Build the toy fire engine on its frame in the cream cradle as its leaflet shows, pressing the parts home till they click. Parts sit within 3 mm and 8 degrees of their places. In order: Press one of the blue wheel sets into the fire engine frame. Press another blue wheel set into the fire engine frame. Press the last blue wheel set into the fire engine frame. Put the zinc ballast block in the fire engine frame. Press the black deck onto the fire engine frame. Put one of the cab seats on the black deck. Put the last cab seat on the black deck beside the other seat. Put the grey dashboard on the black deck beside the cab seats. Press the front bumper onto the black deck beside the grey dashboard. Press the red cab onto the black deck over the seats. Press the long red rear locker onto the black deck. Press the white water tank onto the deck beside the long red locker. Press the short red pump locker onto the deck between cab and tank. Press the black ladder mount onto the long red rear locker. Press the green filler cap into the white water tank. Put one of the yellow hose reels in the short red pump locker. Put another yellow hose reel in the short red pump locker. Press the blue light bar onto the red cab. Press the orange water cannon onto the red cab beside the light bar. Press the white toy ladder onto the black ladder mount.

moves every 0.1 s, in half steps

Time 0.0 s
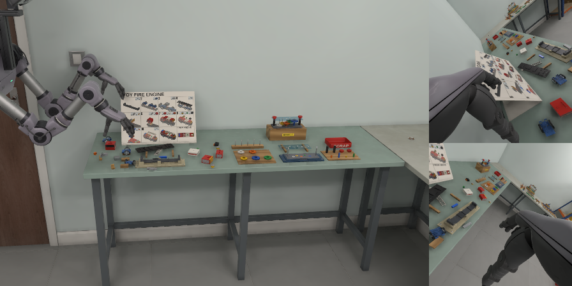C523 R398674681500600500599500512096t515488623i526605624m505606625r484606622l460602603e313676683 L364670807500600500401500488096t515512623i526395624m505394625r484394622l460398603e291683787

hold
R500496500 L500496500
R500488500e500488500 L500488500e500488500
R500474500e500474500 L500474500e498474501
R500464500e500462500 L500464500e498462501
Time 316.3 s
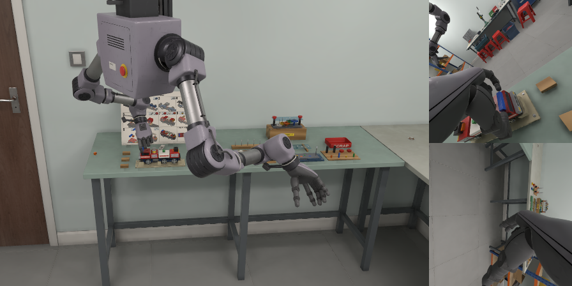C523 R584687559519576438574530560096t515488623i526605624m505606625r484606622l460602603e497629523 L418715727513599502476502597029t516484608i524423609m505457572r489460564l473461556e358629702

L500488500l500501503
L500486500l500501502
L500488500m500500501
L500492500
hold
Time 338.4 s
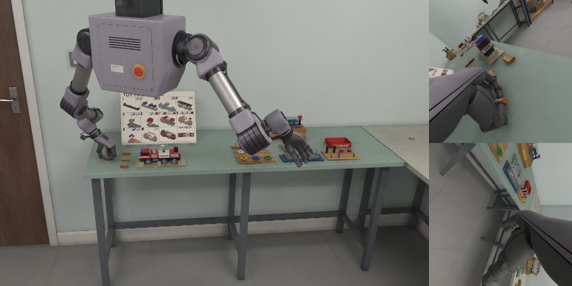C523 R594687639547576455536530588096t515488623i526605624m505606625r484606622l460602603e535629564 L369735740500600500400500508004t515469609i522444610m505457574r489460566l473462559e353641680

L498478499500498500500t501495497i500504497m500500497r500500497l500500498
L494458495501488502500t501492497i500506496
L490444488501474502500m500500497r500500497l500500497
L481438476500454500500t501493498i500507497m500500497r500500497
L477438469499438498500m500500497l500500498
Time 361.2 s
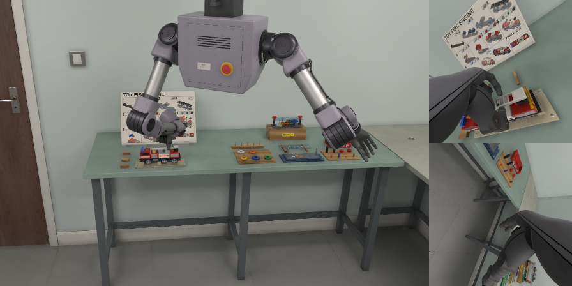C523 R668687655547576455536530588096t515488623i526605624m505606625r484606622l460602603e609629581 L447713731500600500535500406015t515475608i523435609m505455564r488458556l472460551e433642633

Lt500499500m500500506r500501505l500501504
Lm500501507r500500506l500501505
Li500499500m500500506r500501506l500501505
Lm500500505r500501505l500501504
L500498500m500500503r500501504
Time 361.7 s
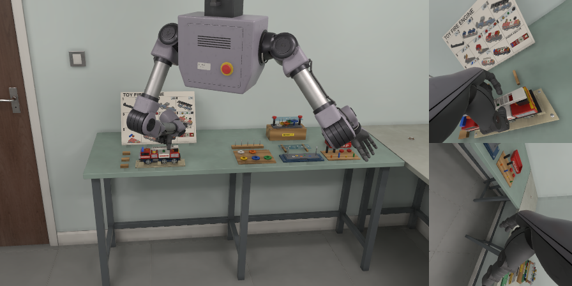C523 R668687655547576455536530588096t515488623i526605624m505606625r484606622l460602603e609629581 L447713731500600500535500406015t515475608i523433610m505456572r489459564l473462558e433642633

L500494500m500500502l500500502
L500488500
L500488500
L500490500
L500494500
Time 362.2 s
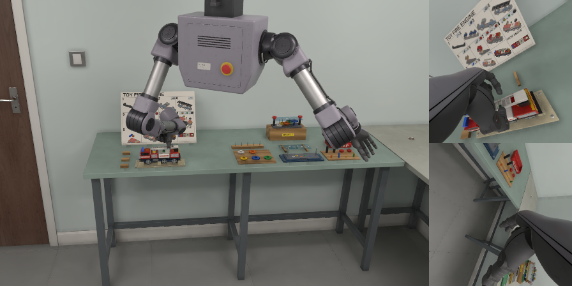C523 R668687655547576455536530588096t515488623i526605624m505606625r484606622l460602603e609629581 L447711731500600500535500406015t515475608i523433610m505456574r489460566l473462560e432641632

hold
hold
L504500501t500498500i500502500
L509500502t500495500i499505500
L515500502
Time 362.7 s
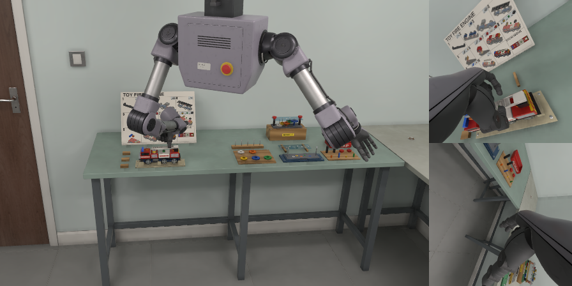C523 R668687655547576455536530588096t515488623i526605624m505606625r484606622l460602603e609629581 L448710731500600500535500406011t515472608i522436610m505456574r489460566l473462560e433642632

L520500503i499505500
L526502503502502499500i499505500
L528502502t500499500i499505500
L525502501500502500500t500498500i499505500
L523500502t500497500i499505500
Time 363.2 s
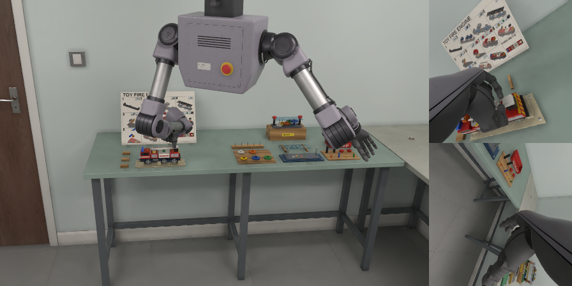C523 R668687655547576455536530588096t515488623i526605624m505606625r484606622l460602603e609629581 L455711732500600500533500406004t515469608i522443610m505456574r489460566l473462560e441644632

L518500503t500496500i499505500
L513502502t500496500i499505500
L506506500t500496500i499504500
L502510499t500496500
L499516498t500496500
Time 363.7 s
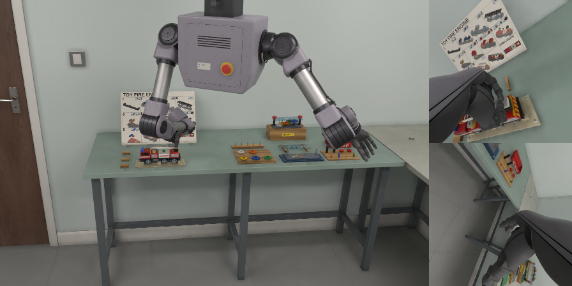C523 R668687655547576455536530588096t515488623i526605624m505606625r484606622l460602603e609629581 L457711732500600501533501406000t515463608i521450609m505456574r489460566l473462560e444645632

L501520496
L500526494t500497501
L500530492
L500532492498500501500
L502532491
hold
Lt500498502
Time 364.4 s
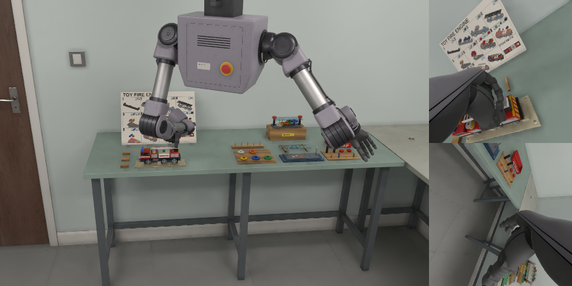C523 R668687655547576455536530588096t515488623i526605624m505606625r484606622l460602603e609630581 L457712733500600502533502405000t515462606i521450607m505456574r489460566l473462560e444645632

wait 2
L500522492t501502503i501491503
L500512492i501490503
L500500494t501503504i501489503
L499492498t501505505i501490504
L500492500t500505504i501493503
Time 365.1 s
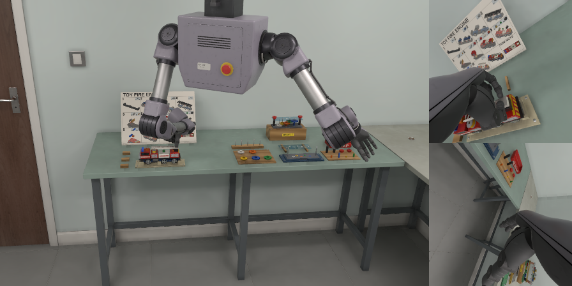C523 R668687655547576455536530588096t515488623i526605624m505606625r484606622l460602603e609629581 L457711732500600501533500406000t516463609i522440610m505456574r489460566l473462560e444645632

Li500500501
Li499504499
Lt499500499
L500498500t499502499i500501499
L500482500t499505498i500496499
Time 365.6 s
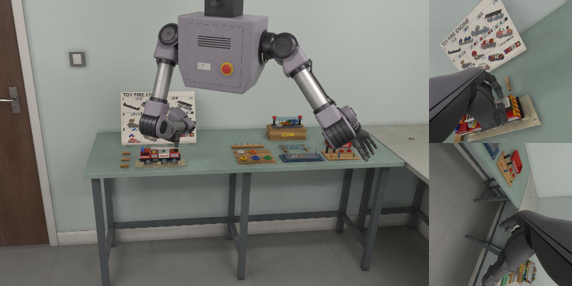C523 R668687655547576455536530588096t515488623i526605624m505606625r484606622l460602603e609629581 L457710732500600500533501406002t516466610i522442610m505456574r489460566l473462560e444645631

L500462500t500508499i501492500
L500436500t500510500i501490500
L500418500t500510500i501489500
L500430500t500511500i501489500
L500454500t500511503i501489504
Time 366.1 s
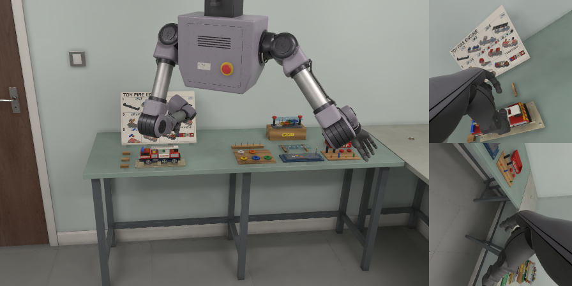C523 R668687655547576455536530588096t515488623i526605624m505606625r484606622l460602603e609629581 L457694732500600501533501406023t515479609i523428610m505456574r489460566l473462560e443644630

L500474500t500511507i501489508
L500486500
L500494500
hold
hold
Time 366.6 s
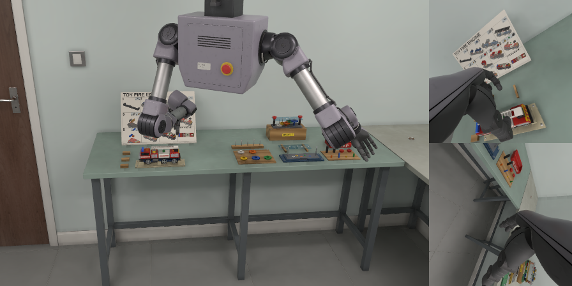C523 R668687655547576455536530588096t515488623i526605624m505606625r484606622l460602603e609629581 L457690732500600501533501406039t515491616i524417617m505456574r489460566l473462560e443644630

hold
hold
hold
hold
hold
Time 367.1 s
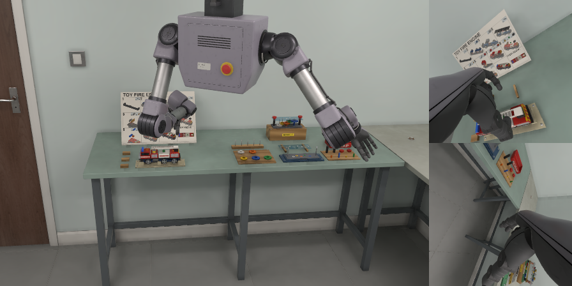C523 R668687655547576455536530588096t515488623i526605624m505606625r484606622l460602603e609629581 L457690732500600501533501406039t515490616i524417617m505456574r489460566l473462560e443644630

hold
hold
hold
hold
hold
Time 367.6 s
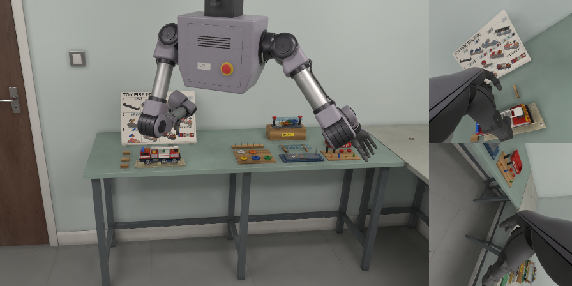C523 R668687655547576455536530588096t515488623i526605624m505606625r484606622l460602603e609629581 L457690732500600501533501406039t515490616i524417617m505456574r489460566l473462560e443644630

done
